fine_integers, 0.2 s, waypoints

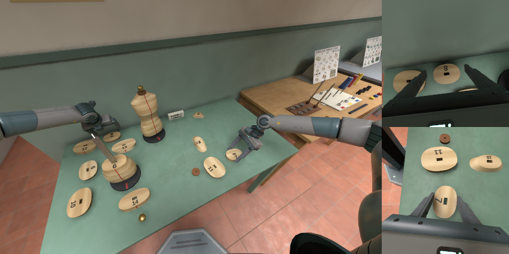R 531 -291 18, -9 44 -89, 98 20 -1, 72. L 740 458 70, 43 15 -89, 34 -94 0, 122. Base. Camera 137 -7 668, 70 -6 -71, -9 -100 0
53134,-29138,1766,-17410,-21246,-4095,7162,74008,45762,6964,-29349,-5170,-7014,12211,0,0,0

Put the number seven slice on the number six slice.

52980,-27594,7370,-17442,-21272,-4124,6562,74020,45728,6960,-29345,-5165,-7009,12211,4,-3,3
